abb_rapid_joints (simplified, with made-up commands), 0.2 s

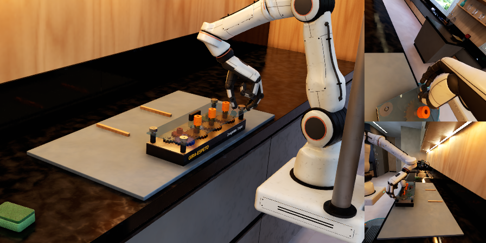R joints 12 10 108 -61 106 104, 440 -198 114, 0 0 -100, -79 -62 0, 28, tips 21 42 176, 34 91 178, 9 92 178, -14 57 88, -31 57 79. Torso joints 526. Base. Camera -362 1471 736, 50 -79 -36, -83 -55 5
MoveAbsJ [12.1,10.3,108.3,-60.9,105.9,104.1], v10, fine, tool0;
g_MoveTo 28.2;
Set_thumb [20.8,41.8,176.1];
Set_index [34.3,91.0,178.0];
Set_middle [9.3,91.7,177.9];
Set_ring [-13.8,57.0,87.9];
Set_little [-30.9,56.8,79.0];
Set_torso [526.1];
Set_base [0.0,0.0,0.0];

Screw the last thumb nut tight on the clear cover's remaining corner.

MoveAbsJ [9.2,0.7,119.8,-63.2,88.2,94.2], v300, fine, tool0;
g_MoveTo 28.0;
Set_thumb [20.5,42.4,176.1];
Set_index [34.2,91.0,178.4];
Set_middle [9.3,91.5,177.9];
Set_ring [-13.8,56.9,90.7];
Set_little [-30.6,56.6,81.3];
Set_base [0.1,0.0,0.0];
